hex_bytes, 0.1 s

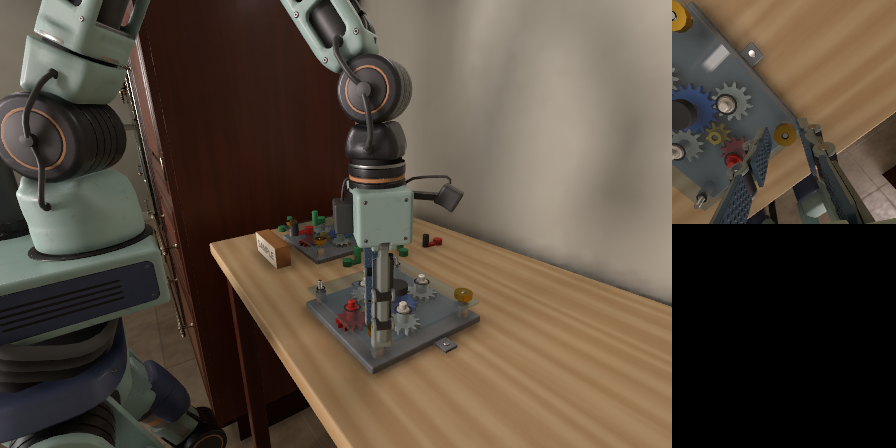R 44 266 386, 1 100 0, 8 0 -100, 35. Base. Camera 332, -1 32 95, 100 4 0

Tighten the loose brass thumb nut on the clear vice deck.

800800800802800539BEB800800800
